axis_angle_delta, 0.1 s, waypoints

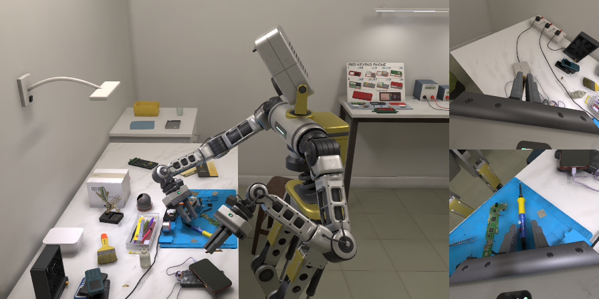R 441 -57 67, -47 52 -71, 74 67 0, 30. L 453 383 241, 75 31 -58, 37 -93 -1, 8. Base. Camera 647 1382 991, -21 -89 -40, -97 23 0

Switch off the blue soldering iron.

right position: -0.1 0.1 0.0; rotation: 0.30 0.10 0.95 0.1
left position: 0.1 0.0 0.0; gripper: 0.7
base: 0.0 0.0 0.0
